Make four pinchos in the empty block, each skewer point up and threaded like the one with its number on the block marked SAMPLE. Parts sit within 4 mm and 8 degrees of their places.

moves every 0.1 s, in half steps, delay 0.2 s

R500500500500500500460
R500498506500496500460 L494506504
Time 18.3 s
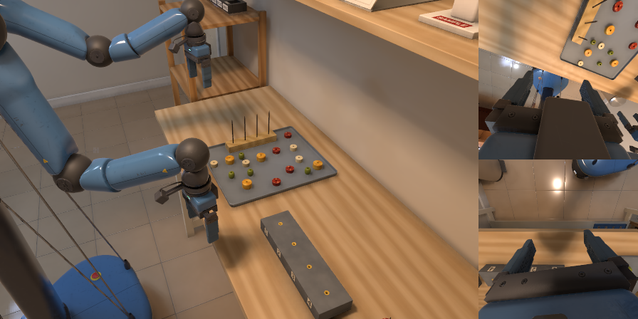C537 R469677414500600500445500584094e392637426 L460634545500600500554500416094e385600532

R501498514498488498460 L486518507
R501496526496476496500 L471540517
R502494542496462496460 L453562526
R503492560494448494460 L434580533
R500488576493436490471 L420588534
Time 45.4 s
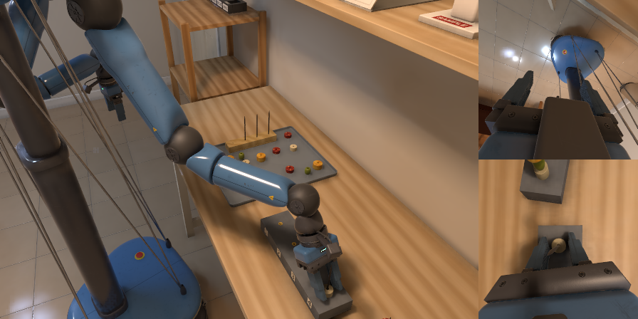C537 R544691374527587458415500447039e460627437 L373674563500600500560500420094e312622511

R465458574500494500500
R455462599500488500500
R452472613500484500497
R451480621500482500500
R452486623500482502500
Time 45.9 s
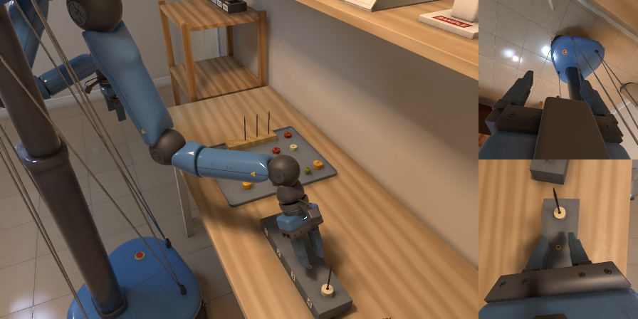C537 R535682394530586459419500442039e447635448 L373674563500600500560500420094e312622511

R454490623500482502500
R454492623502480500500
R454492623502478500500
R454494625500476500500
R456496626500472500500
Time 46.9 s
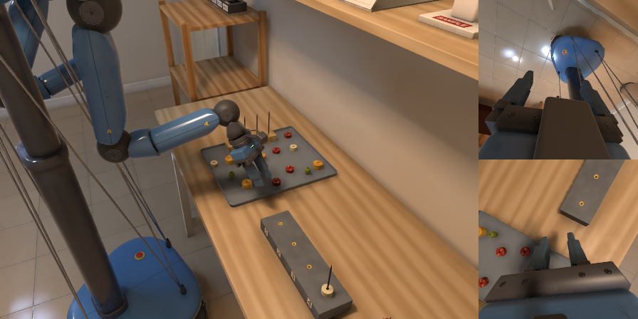C537 R511677459544586474449500414036e408640458 L373674563500600500560500420094e312622511

R469532621500462500500
R476546608500470502500
R488556581502478502500
R498558552502486500500
R501548526
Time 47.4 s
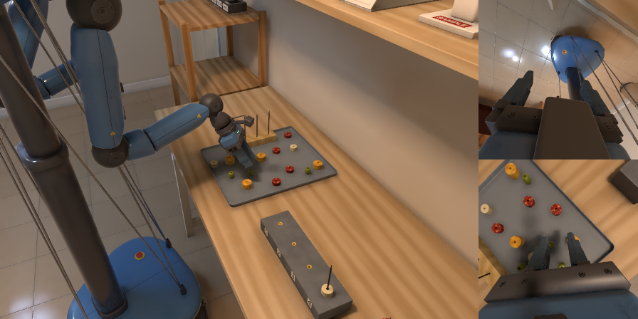C537 R501685494549586491483499401036e407639452 L373674563500600500560500420094e312622511

R503530510502498500500
R502514502
hold
hold
hold
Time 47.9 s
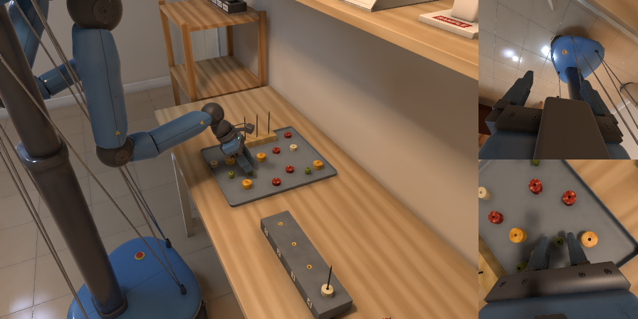C537 R502694499550586494487500401036e410640453 L373674563500600500560500420094e312622511

hold
R502504500
R502508498
R504510499
R504510500
R502510500
R502510500
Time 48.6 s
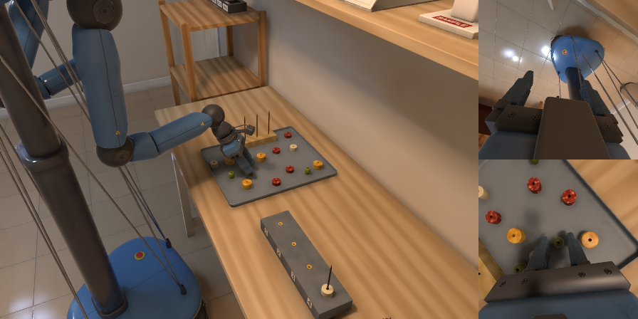C537 R502696498550587494487500401036e410640453 L373674563500600500560500420094e312622511

R502510500
R502510500
R502512498
R502508498
R502504500
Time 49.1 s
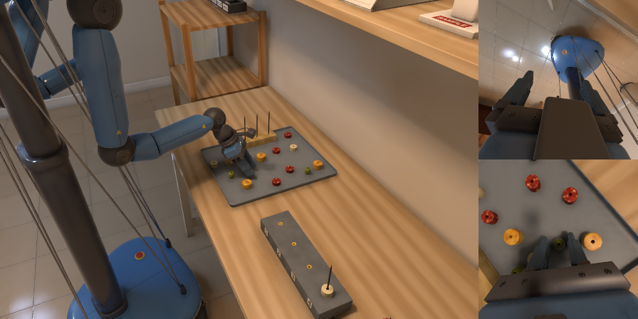C537 R503698499550587494487500401036e410640454 L373674563500600500560500420094e312622511

hold
hold
R500498500500500500483
hold
hold
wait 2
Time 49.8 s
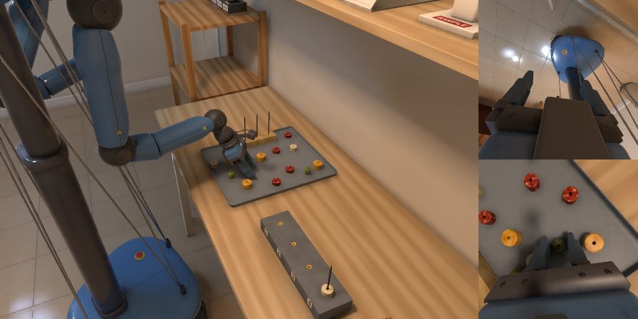C537 R503700498550587494487500401036e411640454 L373674563500600500560500420094e312622511

hold
hold
hold
R500484500
R500466496
R504444480500506500500
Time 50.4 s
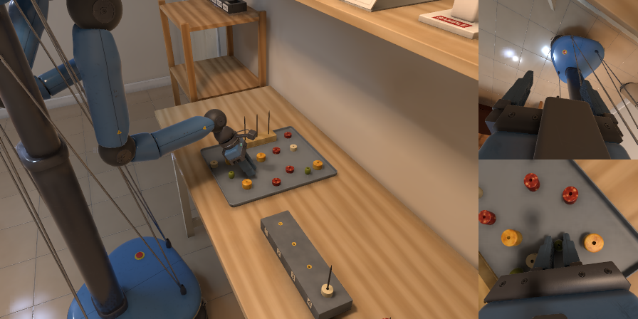C537 R503700498550587494487500401021e411640454 L373674563500600500560500420094e312622511

R509426459500512500500
R517422428500520500500
R527430401500528500500
R531442385500534500500
R531452379498538500500
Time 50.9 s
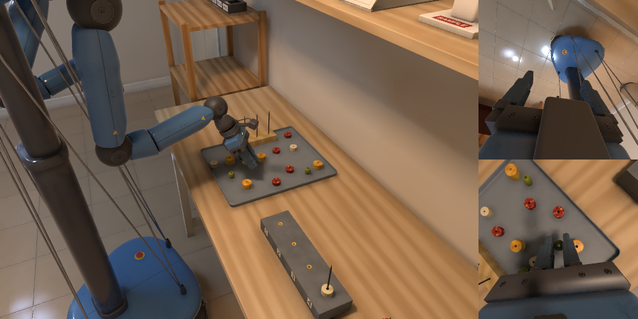C537 R505684489549587490479501402021e408640454 L373674563500600500560500420094e312622511

R532460375498538500500
R532464373498536500500
R532468373498536500500
R530470373498534500500
R532472371498532500500
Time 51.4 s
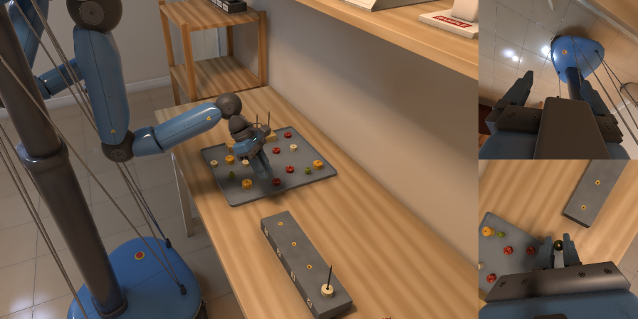C537 R514670456543587475448501415021e412640459 L373674563500600500560500420094e312622511

R534472371498530500500
R536474372498526500500
R538478374498524500500
R539482378500522500500
R538484388500520500500
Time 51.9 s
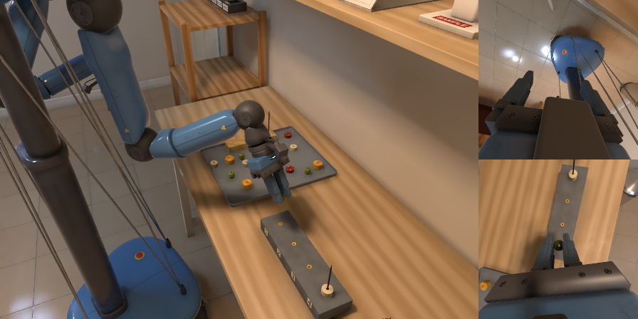C537 R523663421534587463426501433021e429640458 L373674563500600500560500420094e312622511

R536490406498516500500
R531496427498512500500
R522500452
R516502472498502500500
hold
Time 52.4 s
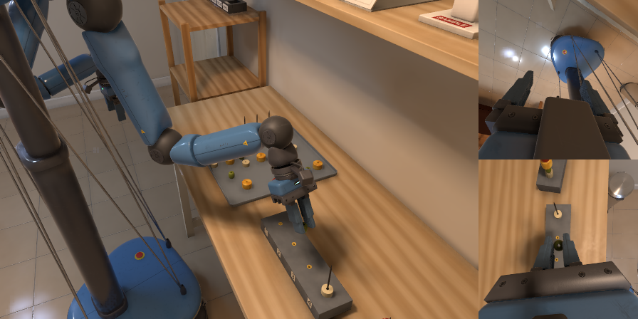C537 R532660393527587459416500446021e447635448 L373674563500600500560500420094e313622511

hold
R500500500
hold
R502500496
R517500476
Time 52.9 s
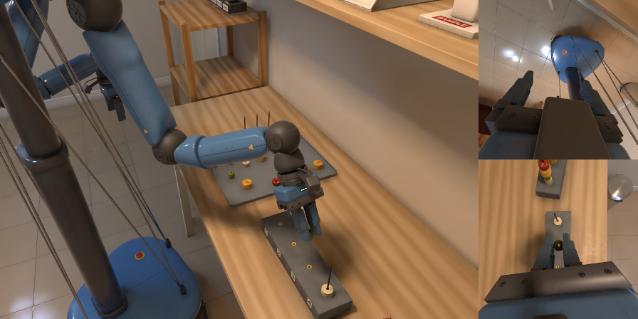C537 R534660390527587458415500447021e449634446 L373674563500600500560500420094e312622511

R532500454
R537502442
R537504444
R528506457
R517508474
